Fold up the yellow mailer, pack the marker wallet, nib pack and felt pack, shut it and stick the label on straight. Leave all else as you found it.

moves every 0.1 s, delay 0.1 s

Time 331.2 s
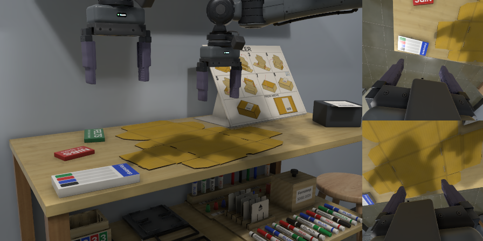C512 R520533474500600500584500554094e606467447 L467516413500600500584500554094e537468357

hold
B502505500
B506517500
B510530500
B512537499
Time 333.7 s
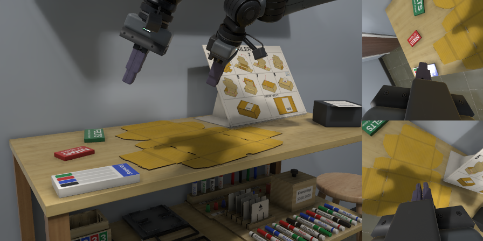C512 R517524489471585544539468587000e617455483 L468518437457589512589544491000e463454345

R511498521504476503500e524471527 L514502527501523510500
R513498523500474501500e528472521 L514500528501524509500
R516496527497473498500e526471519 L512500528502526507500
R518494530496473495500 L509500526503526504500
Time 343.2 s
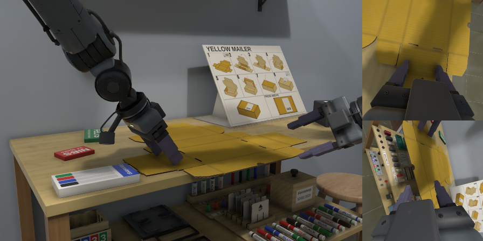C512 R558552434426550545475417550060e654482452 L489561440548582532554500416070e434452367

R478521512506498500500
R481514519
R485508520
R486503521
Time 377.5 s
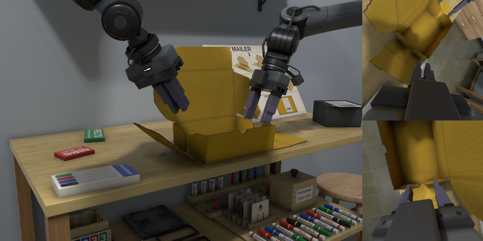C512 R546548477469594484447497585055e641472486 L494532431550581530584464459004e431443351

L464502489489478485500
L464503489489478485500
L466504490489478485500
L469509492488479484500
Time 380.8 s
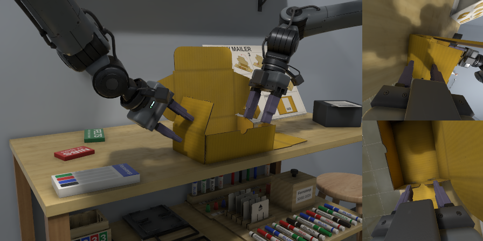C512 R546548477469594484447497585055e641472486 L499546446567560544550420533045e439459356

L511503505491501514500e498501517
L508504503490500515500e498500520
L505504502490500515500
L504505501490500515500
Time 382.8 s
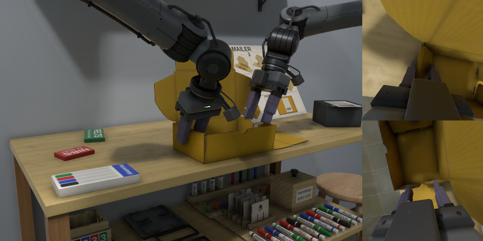C512 R546548477469594484447497585055e641472486 L500555454475586544584497554035e445462394

L493511501505500506466
L496508499
R501504498
L495502496
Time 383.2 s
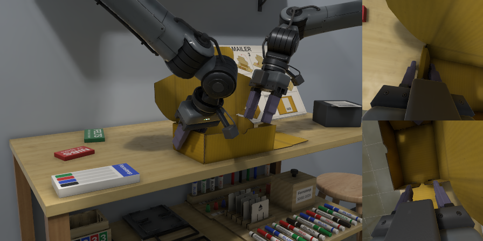C512 R546548477469594484447497585055e641472486 L498558456468579552584499554031e448457406

L496502496
L499502498
L499501498
L498501498
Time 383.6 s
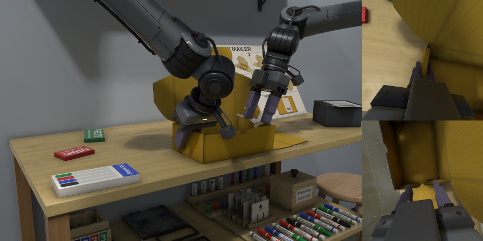C512 R545547477469594484447497585055e641472486 L496558455468579552585499553013e447456407

L498500497
hold
hold
hold
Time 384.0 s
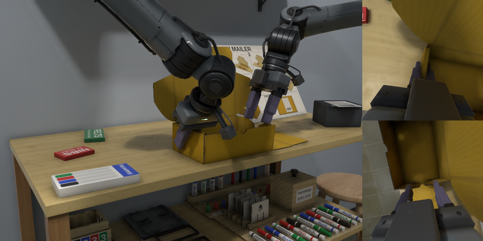C512 R546548477469594484447497585055e641472486 L496558455468579552585500553013e447456407

L499505500499499500507
L499509500
L499512500
L499516500e507507503
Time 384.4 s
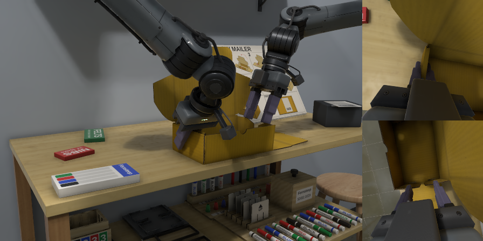C512 R546548477469594484447497585055e641472486 L496558455468579552585500553014e447457407

L499516500500498500507
L499517500
hold
hold
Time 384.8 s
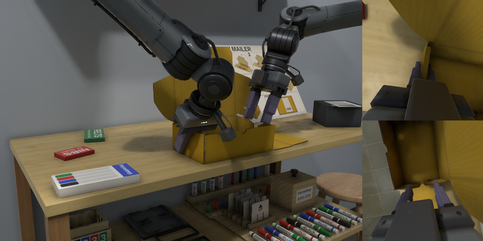C512 R545548477469594484447497585054e641472486 L497560454469581549585500553014e448458405

L498514501
hold
hold
R509489504495504501500 L499507500502499501490
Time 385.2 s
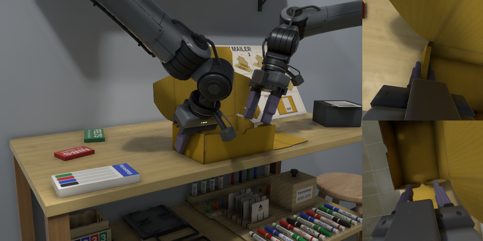C512 R545548477469594484447497585054e641472486 L497560454469581549584500554014e447458404

R518475509490509501460 L500501499501500500500
R523477514488516499460 L501499500500500501500
R524488516487523496460
R526496517488526495500
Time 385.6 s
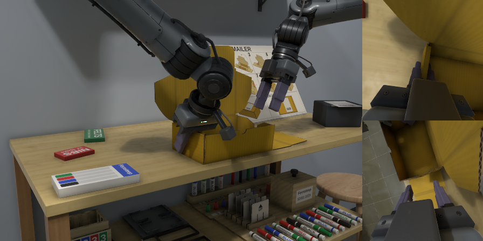C512 R554540481466591477464510593055e648467488 L497560454469582549584500554014e446459403

R526498518488527494500 L501500501501500500500
R526498518488527494460 L501501500503500497500
R526498518489527494470 L500501500504500495500
R526499517488527494500 L499501499504500494500
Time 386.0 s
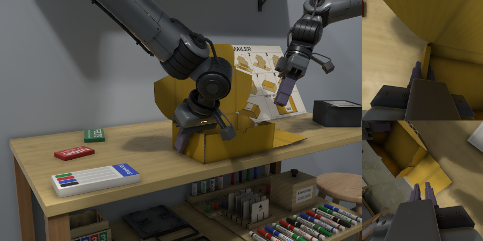C512 R565538489463590475506529595015e658460486 L497560454472581551584496554013e446457405

R526501517488526494500 L499501499505500494500
R524506516488526494500 L499500500503500496500
R521513513487526495500
R516527509486524497500
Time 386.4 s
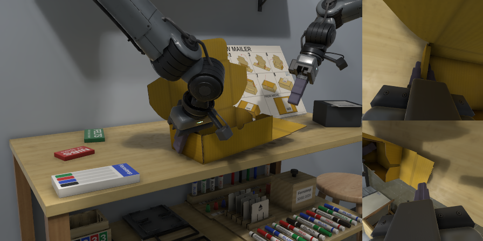C512 R576540496461588473546544577000e665454484 L496560454477581554584488554013e445453407

R509539506486522499500
R499541499485518502500 L500501500501500500500
R490535493484514507500
R479521486484507515500
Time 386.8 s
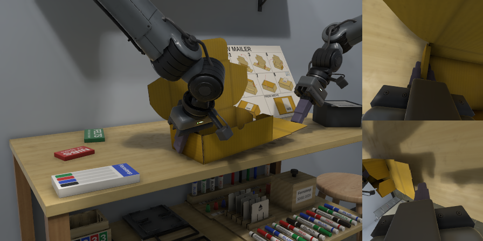C512 R578556498451580467565559548000e663461480 L496560454478581554584487553013e445453408

R471505481486502520540
R472490483490500516540 L501501500499500503500
R479481486494500509540 L501501500497500506500
R481480486498500504540 L505501503497500506500
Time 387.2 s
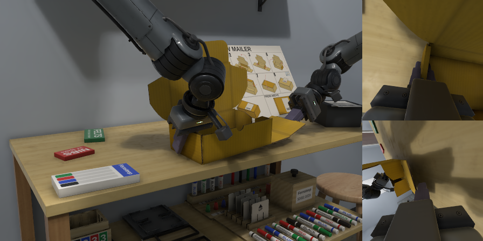C512 R568556491432559456550581532000e655470478 L496560453474582552584493554013e445454406

R481483486500500501540 L505501503498500505500
R478485485500499500539 L505500503
R475490482
R476494482
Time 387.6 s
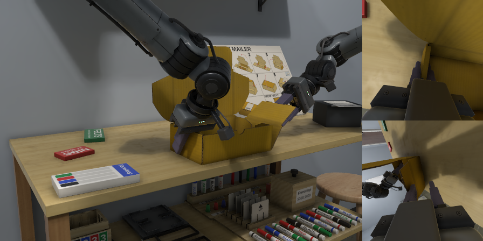C512 R560548486431557455548582531042e657470476 L495560453469583547584500554013e446459401

R478495484
R479498485
R477500484501500499500
R474503480503500496500
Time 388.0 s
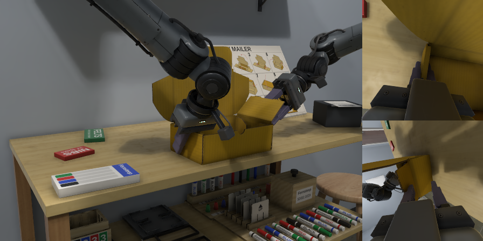C512 R552545481431557455548582531044e655473474 L496560454470582548584499554013e446459401

R479502486505500492500 L501500501501500501500
R488502492507500488500
R493503495509499486500
R496504496510499485500
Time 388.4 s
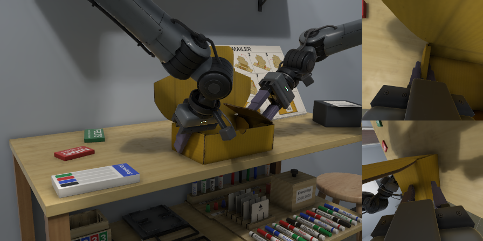C512 R544547475439569460558572537044e650476473 L496560454469582548584500554013e447459403

R498503497510500484500
R499504498510500484500
R499505499511499484500
R500505499511499484500
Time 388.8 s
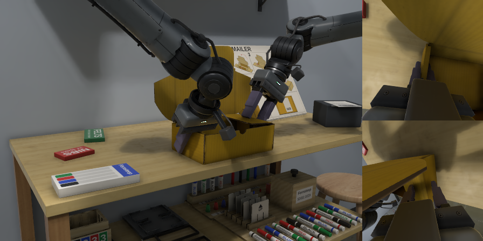C512 R542548474457586472572551546044e644478476 L496560454469582548584500554013e447459403

R500505499510500484500 L501500501
R501505500511500484500e469501514
R501506501512500485500e468497518
R501506502514501488500e471497515
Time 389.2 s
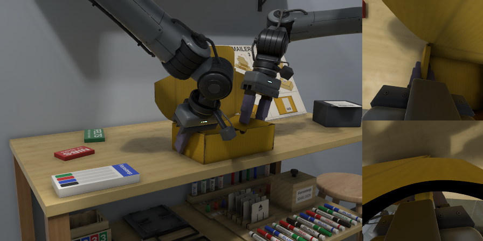C512 R541550474479597487581525553044e632479481 L497560454469582549584500554013e447459403

R500506503516501492489e477498510
R499506505516501499500e497498504
R499505508515502506500e519496500
R501505508514502508500e528490504
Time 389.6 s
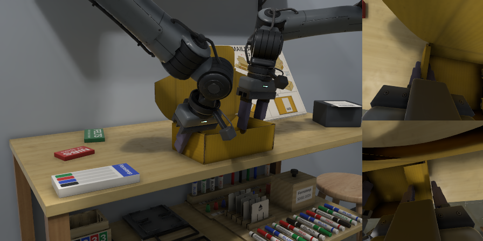C512 R541552475485598510583507555044e624478485 L497560454469582549584499554013e447459403

R499504509514501509500e522482515
R498503509515500508500e508476526
R497503509516501507500e491475530
R497504509515501507500
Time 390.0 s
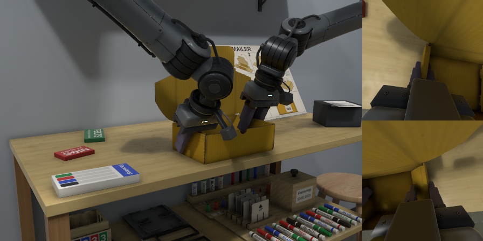C512 R540554478474591531584505555034e631472491 L497560454469582548584499554013e447459403

R498505509515500506500
R500507510513500504500e462486518
R501510508509501503466
R502510504
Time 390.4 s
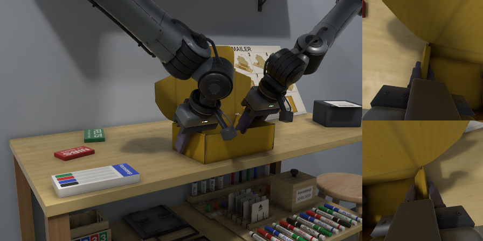C512 R539557482468581549584501555034e618463502 L497560454469582548584499554013e447459403

R502506503502500500500
R504503502
R505502503
R504502502
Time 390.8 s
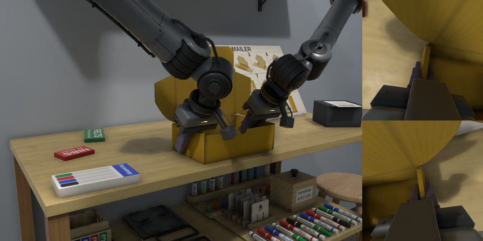C512 R540558483465579550584502555014e613462503 L497560454469582548584500554013e447459402

hold
R502501501
R503501501
hold
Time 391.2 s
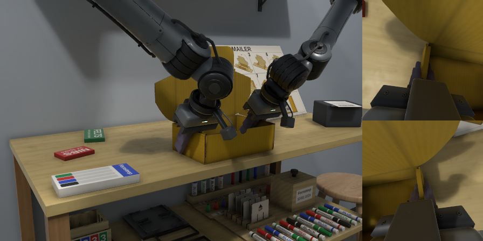C512 R540558483467579551584500554013e613462503 L497560454469582548584499554013e447459402

R502501501
hold
hold
R501505500499500500507
